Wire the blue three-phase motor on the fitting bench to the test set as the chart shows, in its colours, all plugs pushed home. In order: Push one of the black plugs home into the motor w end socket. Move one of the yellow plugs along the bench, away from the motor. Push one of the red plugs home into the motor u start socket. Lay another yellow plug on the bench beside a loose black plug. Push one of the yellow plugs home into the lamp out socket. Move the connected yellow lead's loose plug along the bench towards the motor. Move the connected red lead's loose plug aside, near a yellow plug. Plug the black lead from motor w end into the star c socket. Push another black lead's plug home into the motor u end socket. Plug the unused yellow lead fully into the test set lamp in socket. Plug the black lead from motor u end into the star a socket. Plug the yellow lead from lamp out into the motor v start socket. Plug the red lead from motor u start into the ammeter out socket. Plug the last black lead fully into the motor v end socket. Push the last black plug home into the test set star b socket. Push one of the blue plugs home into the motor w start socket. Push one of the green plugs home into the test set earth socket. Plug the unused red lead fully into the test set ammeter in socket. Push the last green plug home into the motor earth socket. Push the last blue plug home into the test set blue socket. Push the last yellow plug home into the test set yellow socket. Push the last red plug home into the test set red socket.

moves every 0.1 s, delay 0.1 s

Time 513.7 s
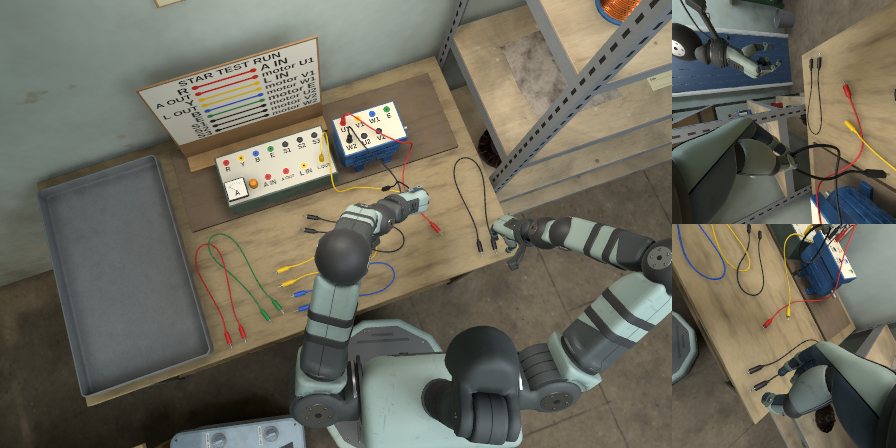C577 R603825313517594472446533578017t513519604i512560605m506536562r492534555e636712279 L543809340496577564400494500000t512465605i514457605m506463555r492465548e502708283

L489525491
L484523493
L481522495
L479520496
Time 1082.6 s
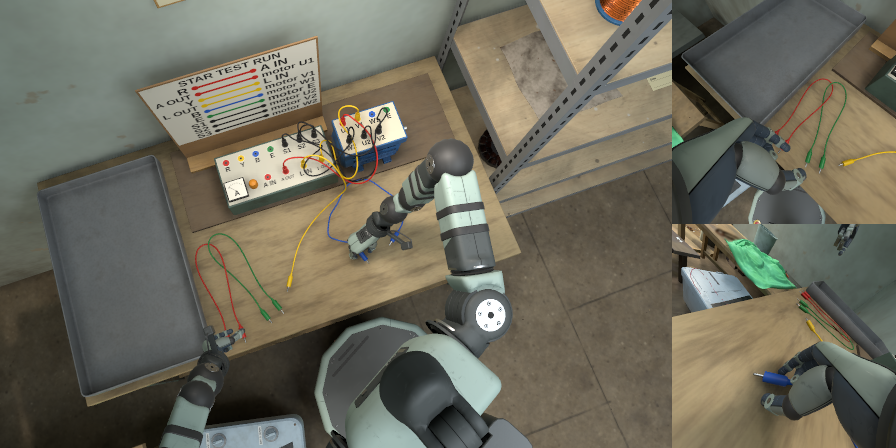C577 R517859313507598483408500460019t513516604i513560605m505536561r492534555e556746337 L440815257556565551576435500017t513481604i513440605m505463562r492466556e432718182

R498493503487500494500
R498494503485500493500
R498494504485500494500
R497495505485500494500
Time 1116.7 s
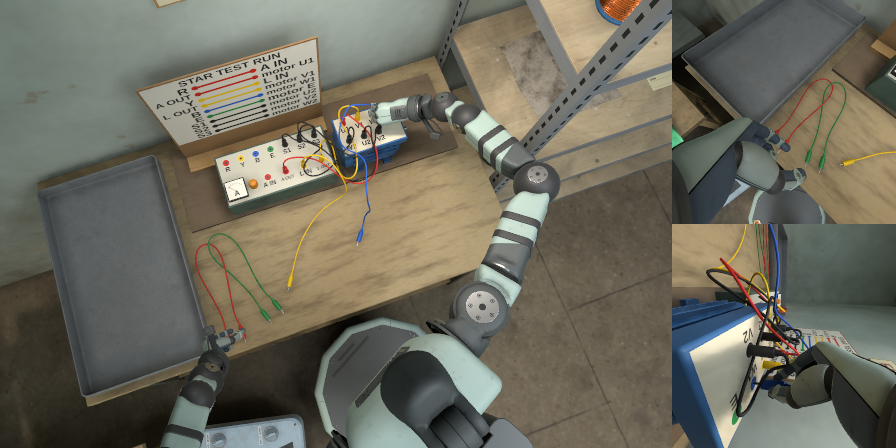C577 R525816399458573554411480458001t509530605i514548606m505538553r492536547e603760330 L440814257556565551576435500017t513481604i513440605m505463562r492466556e432718182

hold
hold
hold
hold
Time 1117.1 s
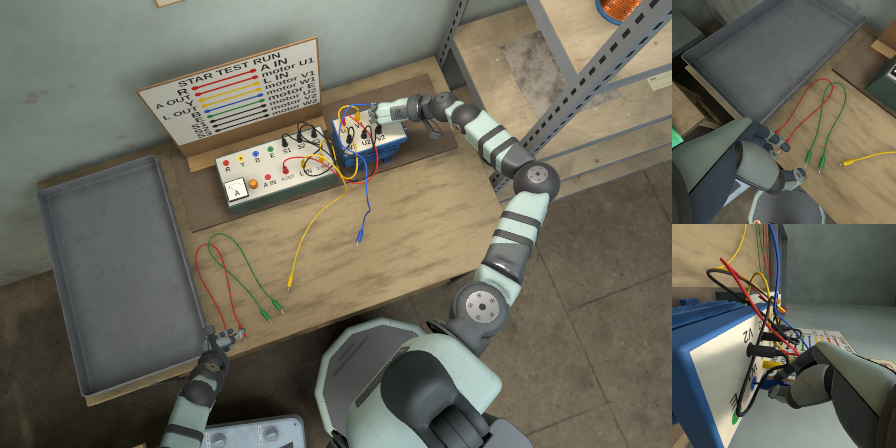C577 R525816399458573554411480458001t509530605i514548606m505538553r492536547e603760330 L440814257556565551576435500017t513481604i513440605m505463562r492466556e432718182

hold
hold
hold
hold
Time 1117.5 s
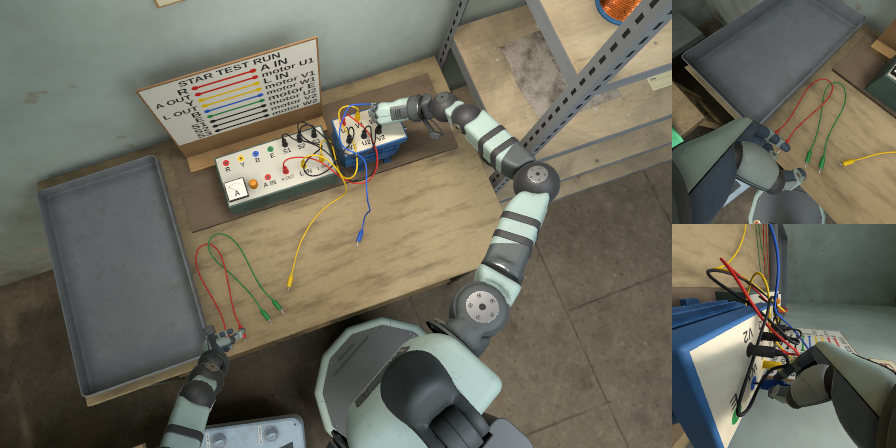C577 R525816399458573554411480458001t509530605i514548606m505538553r492536547e603760330 L440814257556565551576435500017t513481604i513440605m505463562r492466556e432718182

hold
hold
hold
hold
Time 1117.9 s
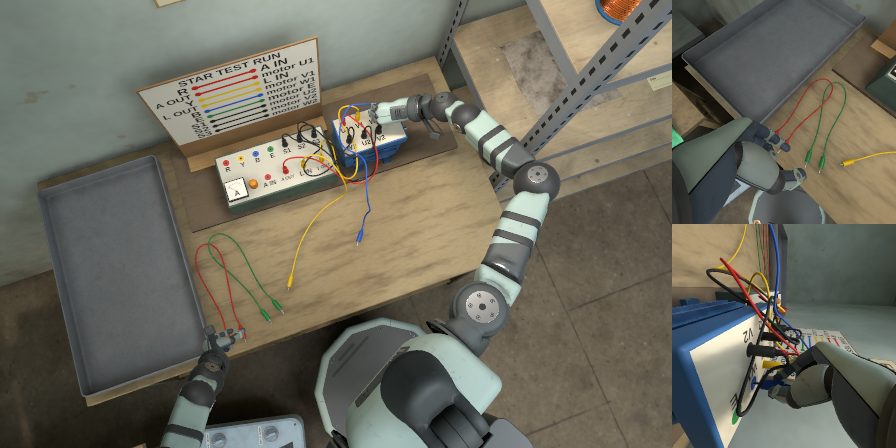C577 R525816399458573554411480458001t510530605i513548606m505538553r492536547e603760330 L440814257556565551576435500017t513481604i513440605m505463562r492466556e432718182

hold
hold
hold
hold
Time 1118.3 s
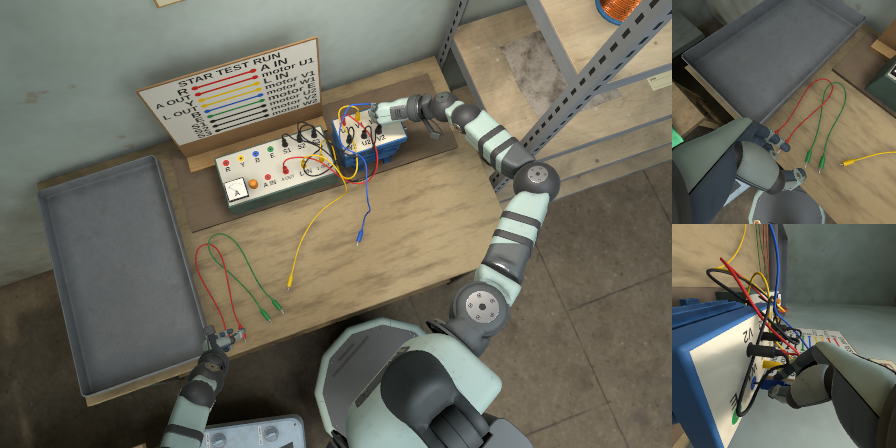C577 R525816399458573554411480458001t510530605i514548606m505538553r492536547e603760330 L440814257556565551576435500017t513481604i513440605m505463562r492466556e432718182

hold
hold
R501500498
hold
R500501499
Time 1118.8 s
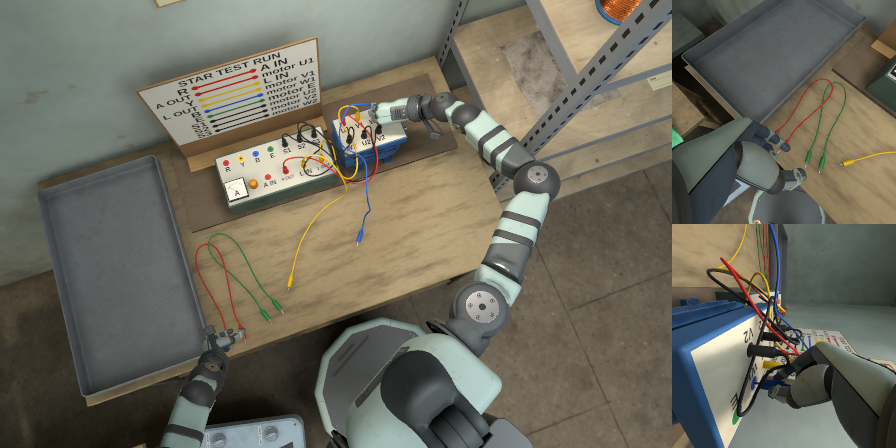C577 R525816399458573554411480458001t509530605i513548606m505538553r492536547e603760330 L440814257556565551576435500017t513481604i513440605m505463562r492466556e432718182

hold
hold
R500501498t504515495i502485494
R501501497t505517494i503483493
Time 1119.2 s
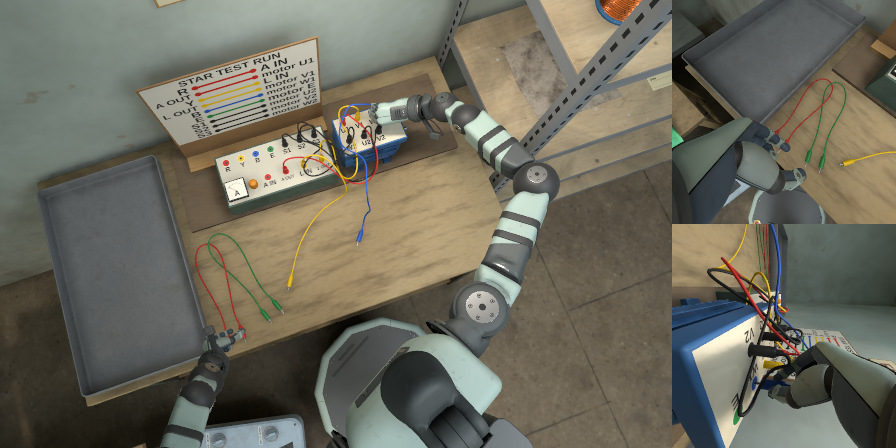C577 R525817399458573554411480458001t509530605i513548606m505538553r492536547e602760330 L440814257556565551576435500017t513481604i513440605m505463562r492466556e432718182

R502501498t505519493i504481492
R502501500t505520492i503479491
R502501501t505522491i503478490
R501501500t506523491i505477490
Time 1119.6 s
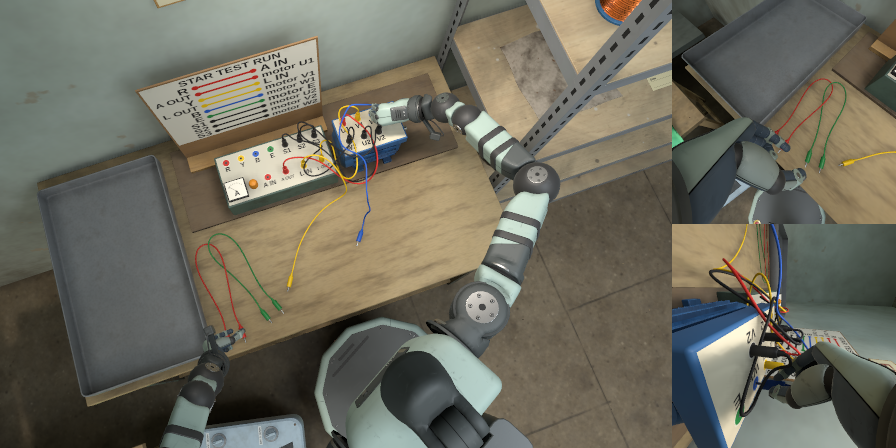C577 R525817399458573554411480458000t509531605i514548606m505538553r492536547e603760330 L440814257556565551576435500017t513481604i513440605m505463562r492466556e432718182

R500501499
hold
R500500499
hold
hold
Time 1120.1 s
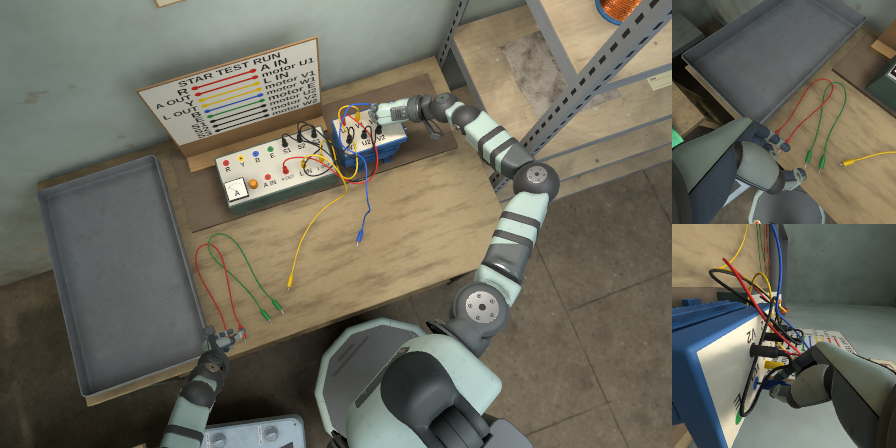C577 R525817399458573554411480458000t509531604i513549606m505538553r492536547e602760330 L440814257556565551576435500017t513481604i513440605m505463562r492466556e432718182

hold
R500500500
R500500501
R501501501
R502501500
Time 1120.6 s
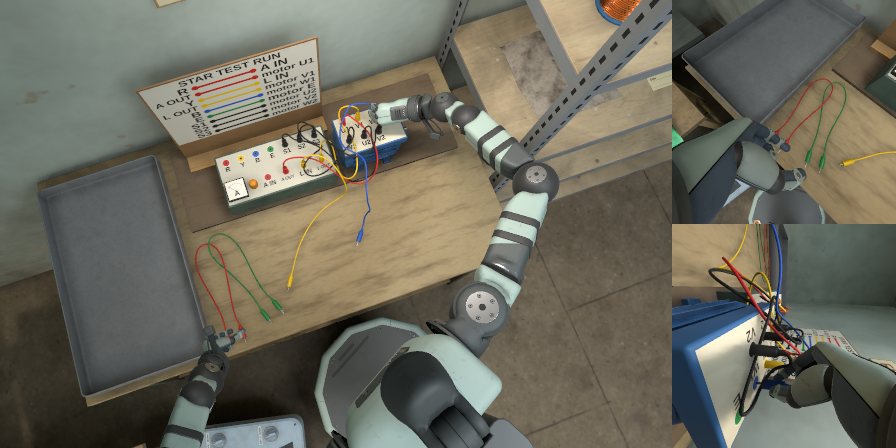C577 R525817399458573554411480458000t509531604i513549606m505538553r492536547e602760330 L440814257556565551576435500017t513481604i513440605m505463562r492466556e432718182

R503501499
R502501498
R501501498
R500501498
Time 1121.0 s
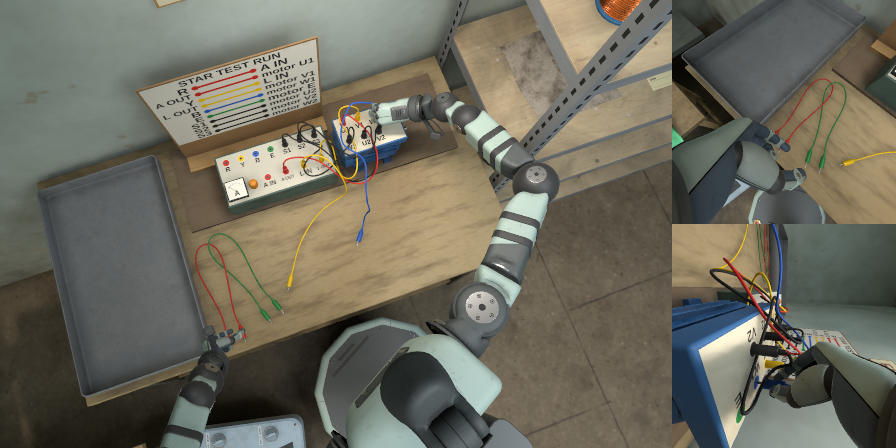C577 R525817399458573554411480458000t509531604i513549606m505538553r492536547e602760330 L440814257556565551576435500017t513481604i513440605m505463562r492466556e432718182

R499501499
R498501500
R499501501
R501501502
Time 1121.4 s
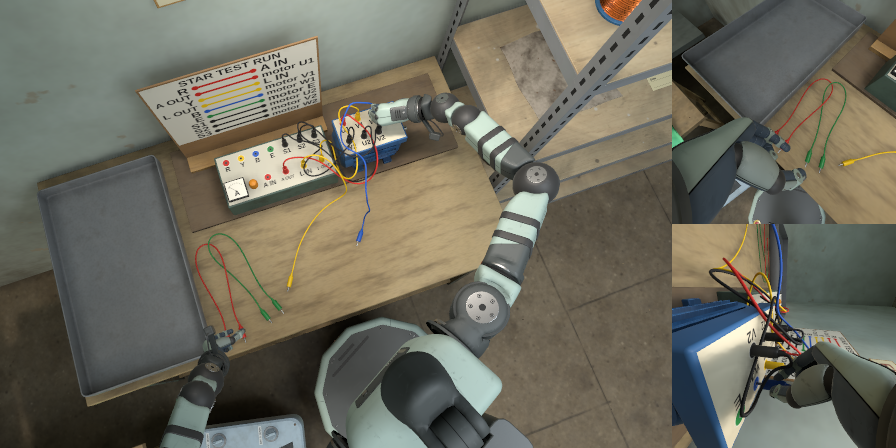C577 R525817399458573554411480458000t508531604i513549606m505538553r492536547e602760330 L440814257556565551576435500017t513481604i513440605m505463562r492466556e432718182

R502501500
hold
R502501499
hold
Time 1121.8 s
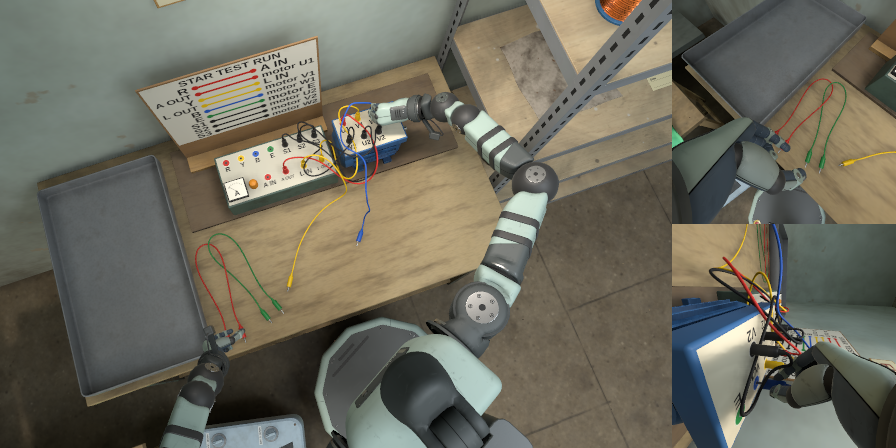C577 R525817399458573554411480458000t508531604i513549606m505538553r492536547e602760330 L440814257556565551576435500017t513481604i513440605m505463562r492466556e432718182

hold
hold
hold
R499500501495500496500
R498499502491500492500
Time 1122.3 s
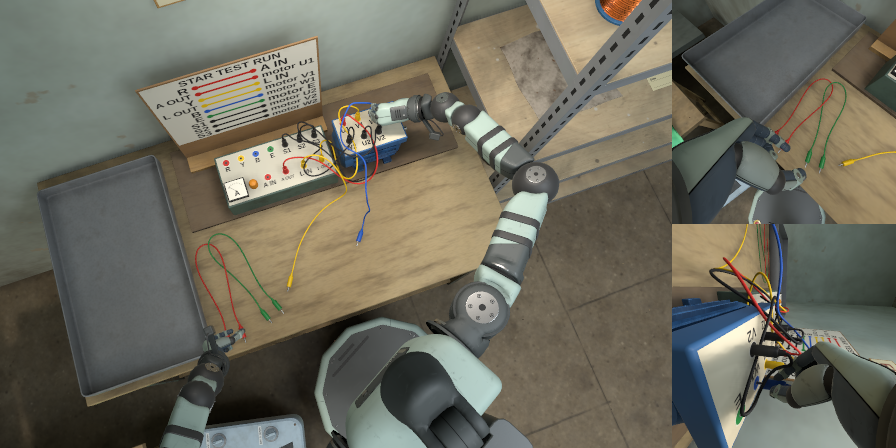C577 R525817399458573554411480458000t508531604i513549606m505538553r492536547e602760330 L440814257556565551576435500017t513481604i513440605m505463562r492466556e432718182

R498499500498500492500
R498500497507500494500t506520492i504478490
R501501495511500499500t506522491i504476489
R503502495511500504500
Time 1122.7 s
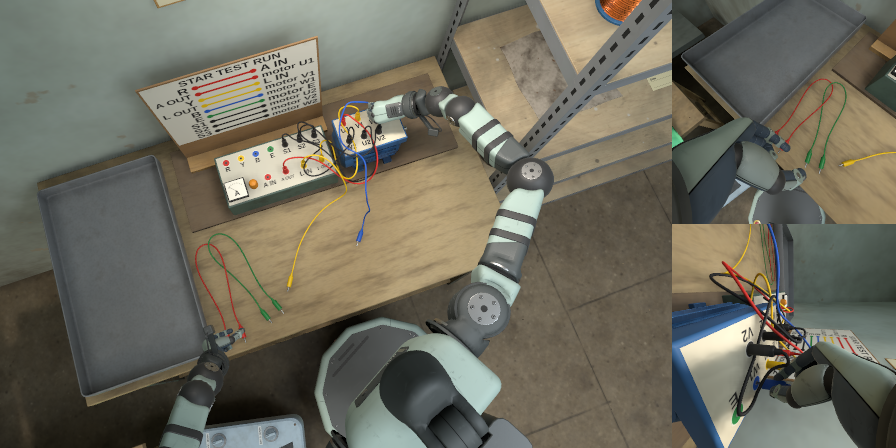C577 R524817399465578553410488458000t508531604i513549606m505538553r492536547e600758331 L440815257556565551576435500017t513481604i513440605m505463562r492466556e432718182

R504503496508500508500
R505503498504500511500
R505502500499499511500
R505501502494499510500
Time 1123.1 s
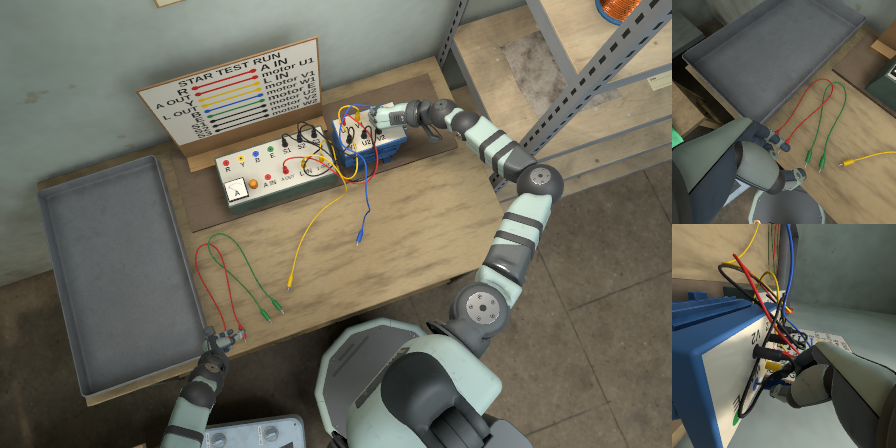C577 R525817398458567561411483457000t508532604i515548606m505538553r492536547e605760329 L440814257556565551576435500017t513481604i513440605m505463562r492466556e432718182

R503501503490500506500
R502500504488500501500
R500500504489500496500
R497499503492500492500
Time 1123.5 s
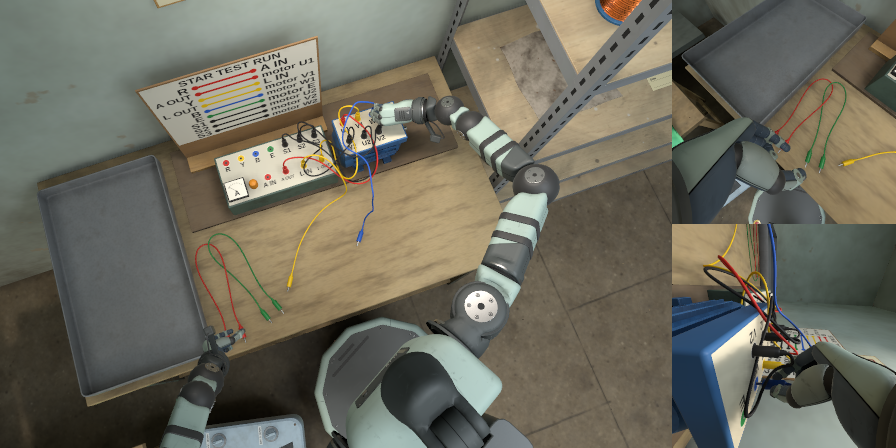C577 R526817399451570552414470459000t508532604i515548607m505538553r492536547e602761330 L440814257556565551576435500017t513481604i513440605m505463562r492466556e432718182

R497499501497500489500
R497500499501499489500
R500501497506500496500
R503502496509500503500
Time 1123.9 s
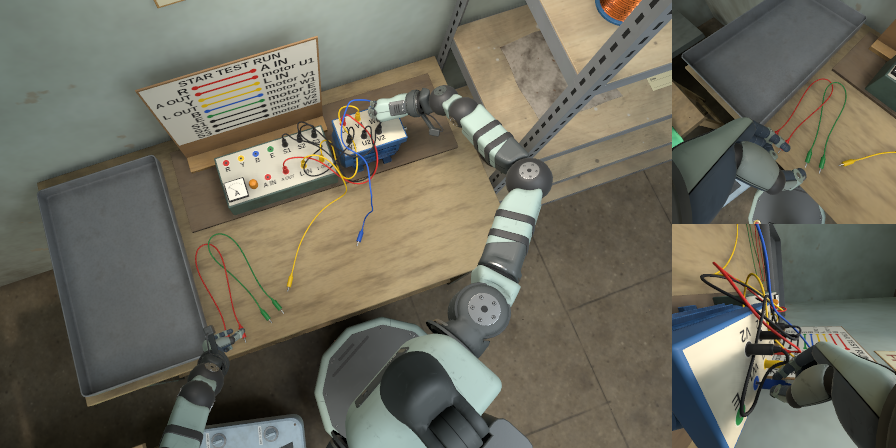C577 R524817399461579547411479460000t508532604i515548606m505538553r492536547e598758332 L440815257556565551576435500017t513481604i513440605m505463562r492466556e432718182

R504502496506500504500
hold
R501501500501500501500
hold
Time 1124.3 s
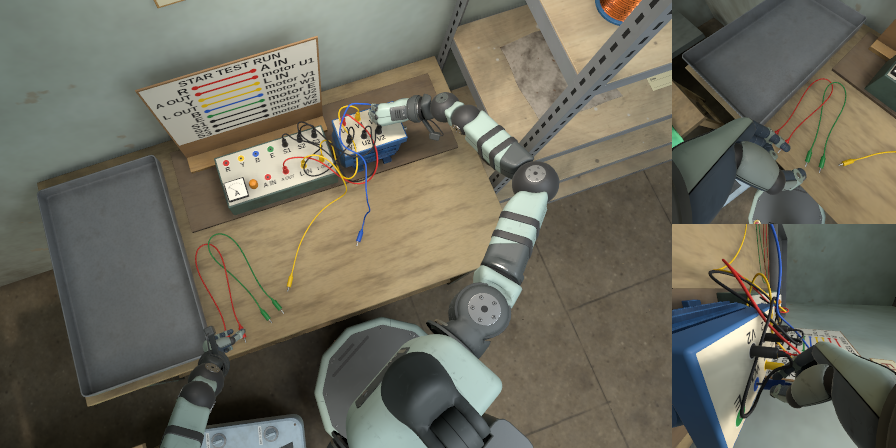C577 R525817398458573554411480458000t508532604i515548607m505538553r492536547e602759330 L440814257556565551576435500017t513481604i513440605m505463562r492466556e432718182

hold
hold
R502500500502501497500
R501500500504501494500
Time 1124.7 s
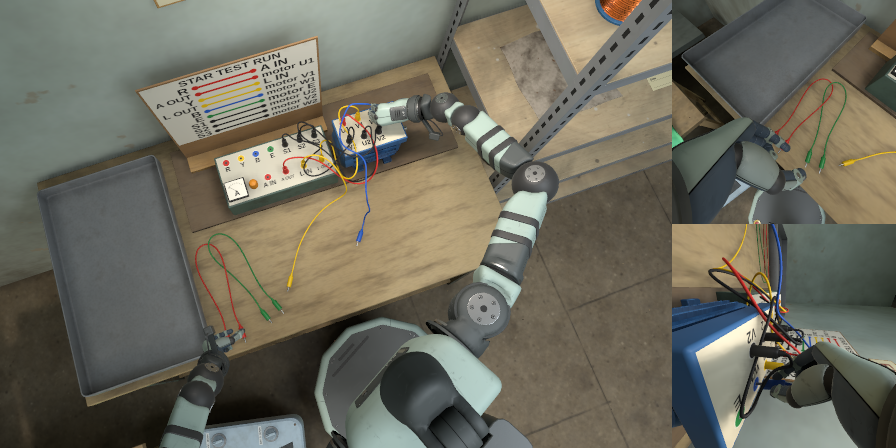C577 R525817399457573554412479458000t508532604i515548606m505538553r492536547e602759330 L440815257556565551576435500017t513481604i513440605m505463562r492466556e432718182

R501500500506500493500
R501499500506500493500
R502499500504500495500
R502500500
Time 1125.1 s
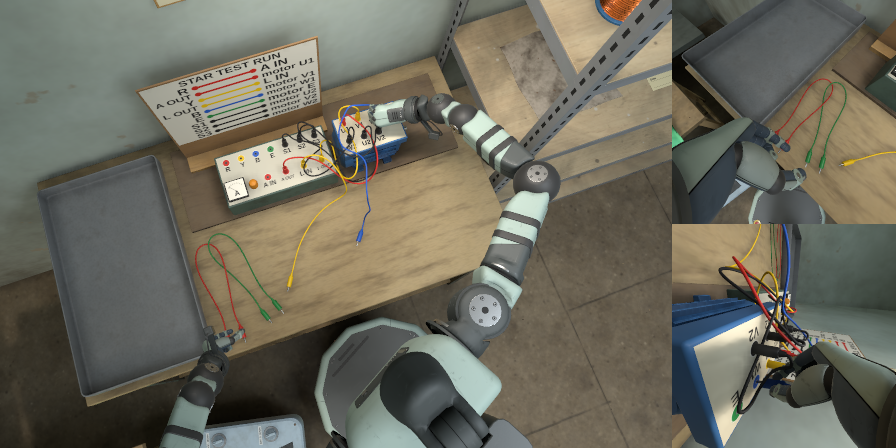C577 R525817399464572559410491457000t509532604i515548607m505538553r492536547e602758330 L440815257556565551576435500017t513481604i513440605m505463562r492466556e432718182

Rt506514494i502485493
Ri501491495
hold
hold
